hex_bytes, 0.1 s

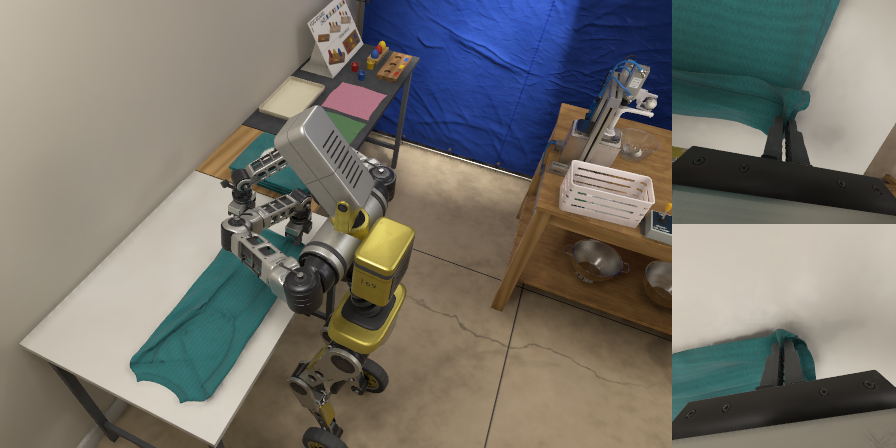R -289 1330 1252, -9 99 4, 41 1 91, 4. L -82 1333 1164, -5 100 2, 41 0 91, 6. Base. Camera 1385, 3 73 68, 100 -4 0

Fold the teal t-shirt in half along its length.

7F57F483A8117D6805F1A7FD800839800800800F0E800800800
